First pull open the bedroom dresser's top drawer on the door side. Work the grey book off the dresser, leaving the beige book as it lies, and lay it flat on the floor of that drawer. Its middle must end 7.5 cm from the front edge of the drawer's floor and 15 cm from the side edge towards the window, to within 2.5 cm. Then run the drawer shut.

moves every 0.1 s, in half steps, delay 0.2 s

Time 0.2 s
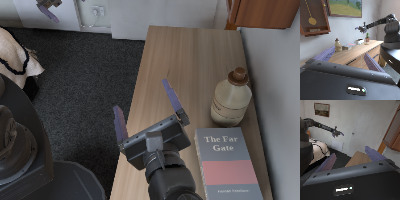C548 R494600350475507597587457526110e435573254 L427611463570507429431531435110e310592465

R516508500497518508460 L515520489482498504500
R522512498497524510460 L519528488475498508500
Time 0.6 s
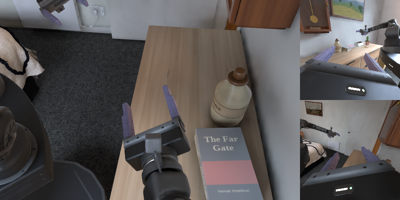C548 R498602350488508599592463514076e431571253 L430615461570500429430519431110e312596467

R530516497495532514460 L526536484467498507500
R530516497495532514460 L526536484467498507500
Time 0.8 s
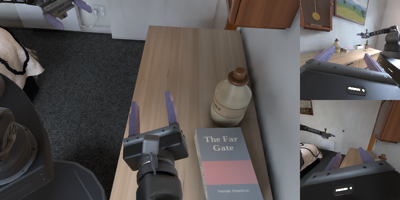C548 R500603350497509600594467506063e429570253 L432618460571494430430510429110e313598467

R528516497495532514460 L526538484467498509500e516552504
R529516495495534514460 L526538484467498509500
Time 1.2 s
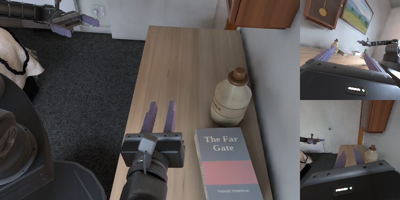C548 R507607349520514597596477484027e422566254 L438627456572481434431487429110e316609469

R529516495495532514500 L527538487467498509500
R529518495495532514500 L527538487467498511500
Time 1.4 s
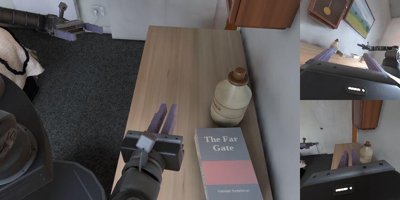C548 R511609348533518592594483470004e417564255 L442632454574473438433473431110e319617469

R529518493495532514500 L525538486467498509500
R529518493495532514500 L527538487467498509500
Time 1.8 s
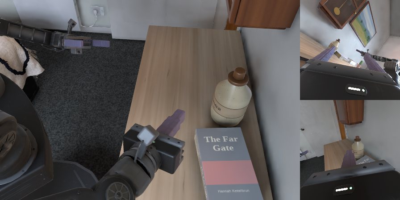C548 R518614347553526581585491448000e414562256 L448641451577464447436451441110e323627467

R527516493495532514500 L527538487465498509500
R527518491495532514500 L527540487467498509500
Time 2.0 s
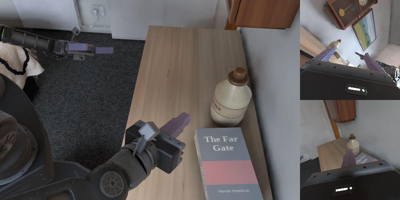C548 R521616346561531573578494437000e413563256 L451646450578460453438442447110e325633465

R527518491495532514500 L525540486467498509500
R527518491495532514500 L525540488467498511500
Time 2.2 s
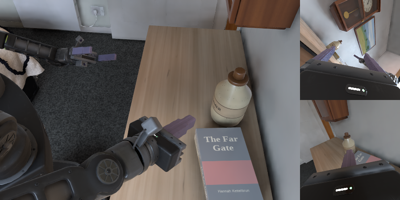C548 R523617346566535567572496431000e413563255 L453649448580457457440435454110e326636464

R527518491495534514500 L527540489467496511500
R523516490493530513500e546508498 L527540487467498509500
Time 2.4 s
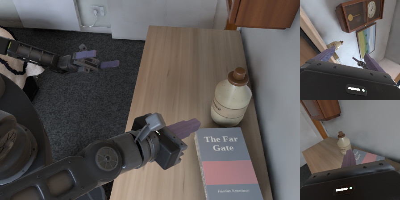C548 R527620344573541555561499421000e417569253 L457655447582454465444426464110e329642461

R519514492495526512500e545490508 L527542489467498509500e517544469
R515510493495520508500e537494508 L527542489467498509500e519538474
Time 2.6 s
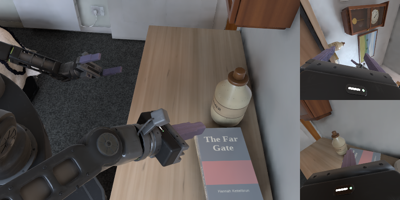C548 R529621344576544548553500415000e420571252 L460658446583453470446421472110e330645460

R509506495498514504500e526498504 L525540488467498509500e524526484
R504502496500508502500e514498503 L523536488469498509500e527516493
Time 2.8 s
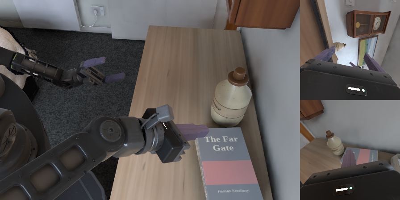C548 R532623343578549539544500410000e427570253 L463664444586453479449415484110e334651455

Re506500503 L521534490473498507500e526512499
R498498500 L515524491479498506500e522506502
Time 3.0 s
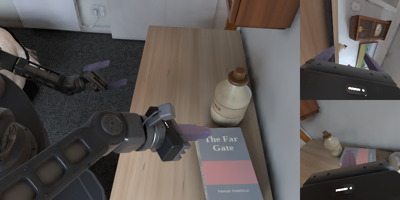C548 R532624343579550536541500409000e428569253 L466668443587453485452412495110e337653455

L511516495487498505500e514502501
L504508498494500501500e508500501
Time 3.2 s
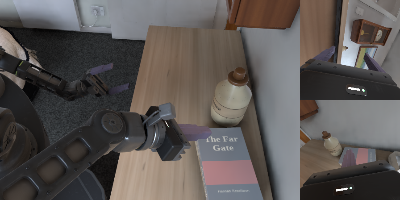C548 R532624343579550536541500409000e428569253 L468671442588454489454411502110e339654455

Le504500500
hold
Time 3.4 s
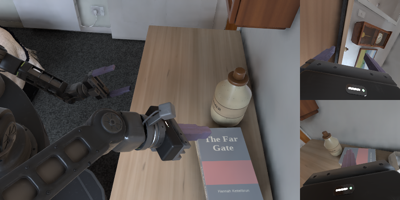C548 R532624343579550536541500409000e428569253 L469672441589455491455411504110e340654455

hold
hold
hold
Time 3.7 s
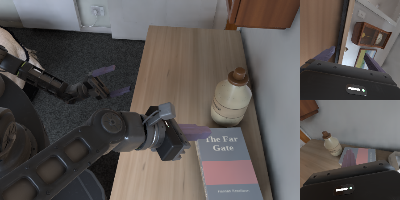C548 R532624343579550536541500409000e428569253 L469673441589454491455411505110e341654455

R498498500
L498498500
hold
R498498500
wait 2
R500500502 L504498500
R502502502 L510498499e511498507
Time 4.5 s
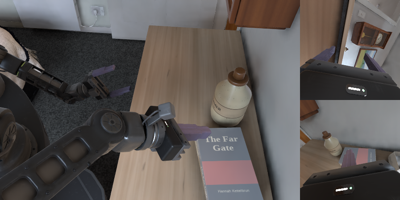C548 R532623342579550536541500409000e428569253 L469672441589454491455411505110e340654455

R508504505498502502500 L520496498e525494512
R513506509 L530494497e535492515
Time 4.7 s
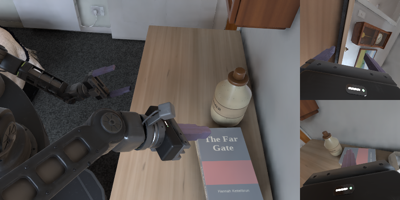C548 R532624343579550536541500409000e429569253 L470672442589454491455411505110e342654455

R519508514 L537492495e541490516
R523510514500502502500 L537490495e543488516
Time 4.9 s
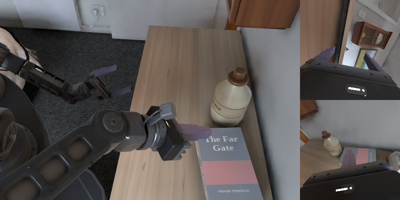C548 R534624343579551535541500409000e432569254 L472672441588454490455411505110e346653457

R525510516500502504500 L530488497e535488513
R525510516 L522486498e523488510
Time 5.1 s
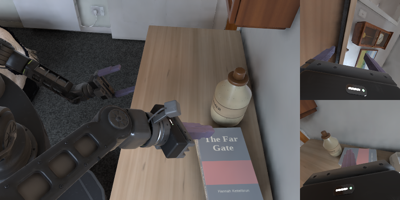C548 R536626345579551535540500408000e436569255 L477671441588454490455411505110e351652459

R523512516498502502500 L512482499e509490509
R523512514498502502500 L504480498e499490508
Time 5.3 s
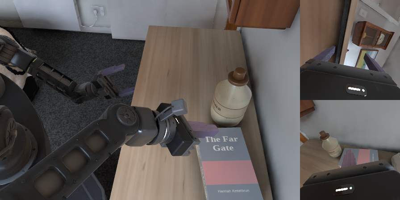C548 R539627347578552534540500408000e441569257 L480670440588454491455411505110e353650460

R523510516500502502500 L496480500
R523510516500502502500 L490482501
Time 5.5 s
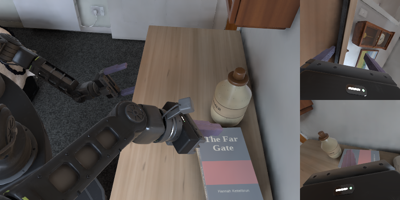C548 R542629349578553533539500408000e445569259 L481668440589455491455411504110e354649461

R523510514498502502500 L478480502
R523508514498502502500 L464480503
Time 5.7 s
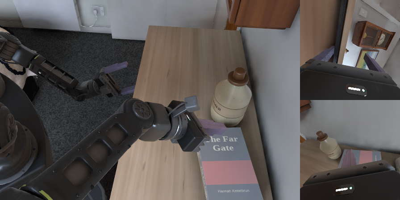C548 R545630350578554532538500408000e449570260 L481667440589456491456410504110e353649462

R521508516500502502500 L451480505
R521510514500502504500 L439480506
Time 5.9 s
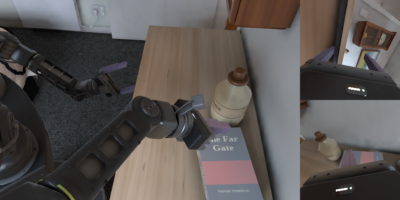C548 R548632352578555531538500407000e453570262 L479667440590457490457410504110e349648462

R523510514 L429480507
R523510516500502502500 L421480508
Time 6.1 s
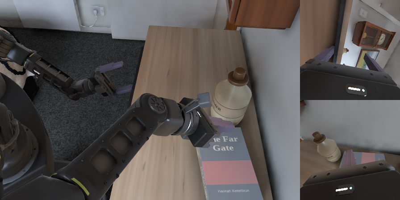C548 R550633354577555531537500407000e455571263 L475667441590457490457410504110e347647463

R523510516498502502500 L417480508
R523510516 L413480508e434482492
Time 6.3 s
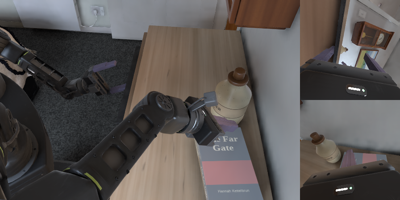C548 R554634356577557530536500407000e460572266 L466667442590458490458409504110e339643464

R523510516500502502500 L413480508e435482488
R523510514500502504500 L411480510
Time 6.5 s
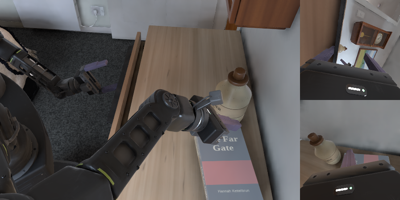C548 R556635357576558529536500407000e462572268 L460667442590458490458409504110e335641464

R523510514 L413480510
R523510514500502502500 L413480510499498492500e440480478
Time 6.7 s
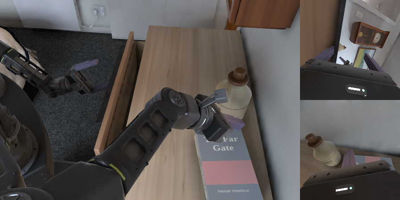C548 R559637359576558529535500406000e465573270 L450667443590458490458409504110e328639463

R523510516498502502500 L415480508e428490459
R523510516498502502500 L415480508e428494451
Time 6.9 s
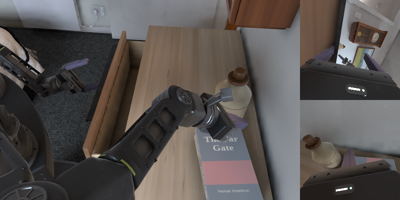C548 R562638361575559528535500406000e468574272 L441667444590458490458409504110e322635463

R521510514 L419480508e435494450
R519508512500502502500 L425480507e444492454
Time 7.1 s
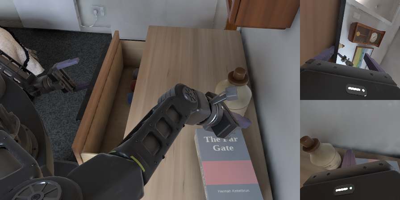C548 R566640363575560527534500406000e472576276 L430667445590458491458409504110e310632456

R513506507 L437480506e463490468
R508502505 L449480505e474492475
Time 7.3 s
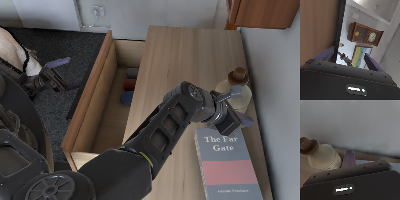C548 R568641364575561527534500406000e473577277 L423667446590458491458409504110e306632453

R504500502 L465480505e480500476
L478480502e484506478
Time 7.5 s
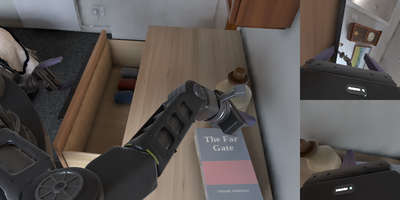C548 R570642365574562526533500406000e475578279 L416667447590458491458409504110e302630450

R498498498 L488480501e491508485
L494480501e497506492
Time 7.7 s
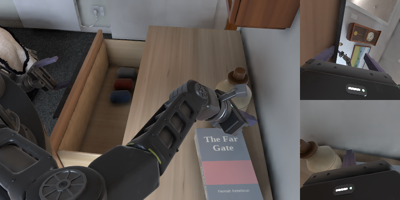C548 R570642366574562526533500406000e476579279 L412667447590458491458409504110e299629447

hold
hold
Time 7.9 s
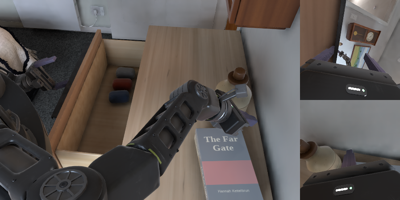C548 R570642366574561526533500406000e475578279 L411667447590458491458409504110e298629446

hold
hold
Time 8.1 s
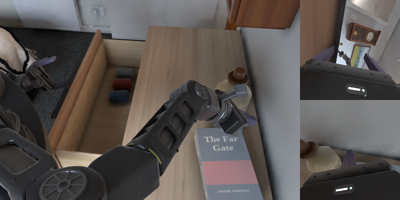C548 R570642366574561526533500406000e475578279 L411667447590458491458409504110e298629446

hold
R498498498
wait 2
R498498498
R504504496 L498484500
R512512497 L496490500
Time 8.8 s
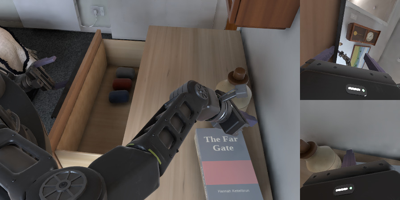C548 R570642366574561526533500406000e475578279 L411667447590458491458409504110e298629446

R518524498 L494498501499500494500
R520534498 L488506501500500500500
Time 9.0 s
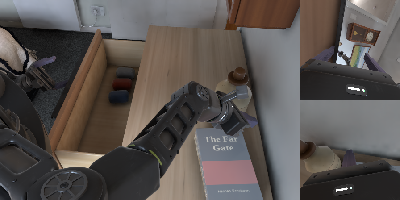C548 R572644365574562526533500406000e476580279 L411667447590457491457410504110e298630446

R518542498 L474512501501500510500
R512546497 L460512502502500518500
